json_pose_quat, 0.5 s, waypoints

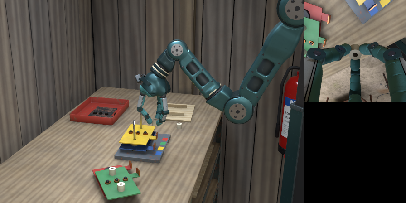R 379 -274 1027, 0 1 -100, -94 35 0, 17, tips 0 -17 152, 14 8 151, -15 8 152. Base. Camera 1003 844 1555, -45 -82 -34, -88 48 0
{"arm": {"position": [0.379, -0.274, 1.027], "rotation": [0.002, -0.571, 0.821, 0.002], "gripper": 0.017, "thumb": [0.000, -0.017, 0.152], "index": [0.014, 0.008, 0.151], "middle": [-0.015, 0.008, 0.152]}, "base": [0.000, 0.000, 0.000]}

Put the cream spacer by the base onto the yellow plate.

{"arm": {"position": [0.393, -0.399, 1.015], "rotation": [0.000, -0.489, 0.872, -0.003], "gripper": 0.003, "thumb": [0.000, -0.012, 0.150], "index": [0.008, 0.005, 0.148], "middle": [-0.009, 0.005, 0.149]}}
